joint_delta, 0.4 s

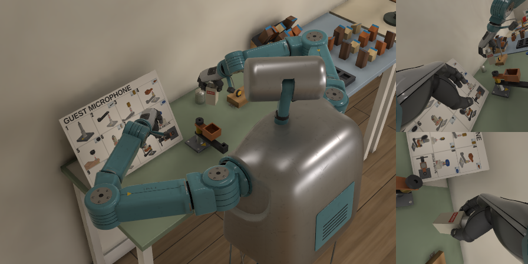R joints 106 49 -102 111 50 -65 37, 577 -228 183, 19 -36 -91, 88 48 0, 34, tips 16 21 124, 24 71 125, 6 71 125. L joints 88 58 -83 119 71 -31 34, 507 98 223, 9 -45 -89, -75 56 -36, 37, tips 15 -20 125, 24 -73 125, 6 -73 125. Torso joints 267. Base. Camera -507 873 1379, 53 -50 -68, -69 -72 0

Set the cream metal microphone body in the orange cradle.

R544540506575590575350485t502525493i499487497m499487496 L500500500500499499501499t500500500i500501500m500500500 B500500500
